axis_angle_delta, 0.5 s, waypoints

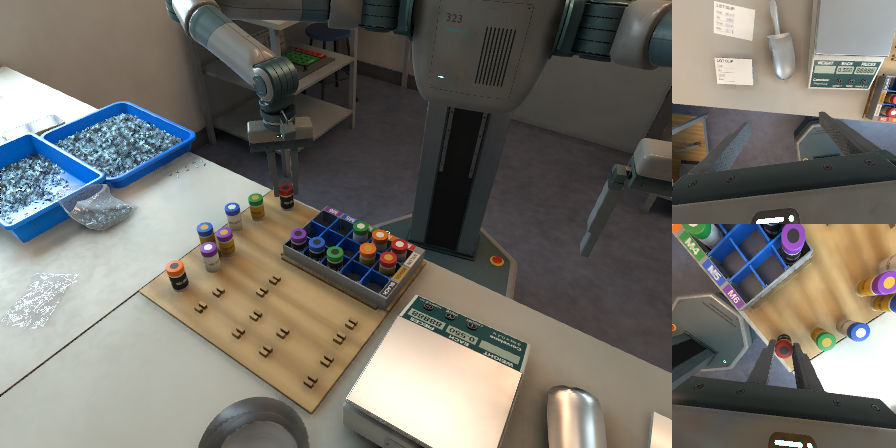R 443 -328 62, 0 0 -100, 51 -86 0, 31. L 608 309 237, 0 0 -100, 0 -100 0, 128. Base. Camera 1166 76 689, -69 -27 -67, -36 93 0

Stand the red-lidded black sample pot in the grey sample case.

right position: 0.6 0.9 3.7; rotation: 0.17 0.95 0.26 0.1; gripper: 0.0
left position: 0.0 0.0 0.0
base: 0.0 0.0 0.0
